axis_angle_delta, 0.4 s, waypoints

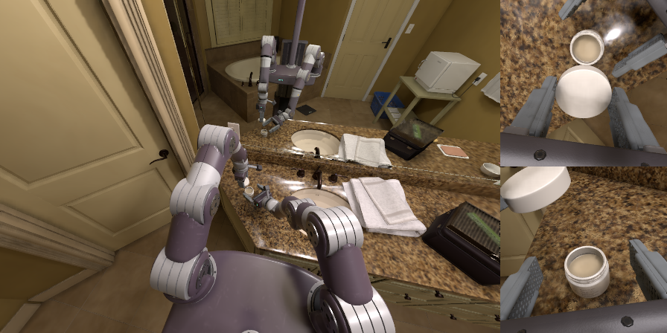R 536 114 939, 60 72 -35, 77 -64 0, 94. L 540 162 1022, 13 -4 -99, -99 7 -13, 57. Camera 20 17 1762, 64 13 -76, 21 -98 0

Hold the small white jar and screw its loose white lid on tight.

right position: 0.0 0.0 0.0
left position: 0.1 0.3 -0.1; rotation: 0.31 -0.08 0.95 2.7; gripper: 4.7
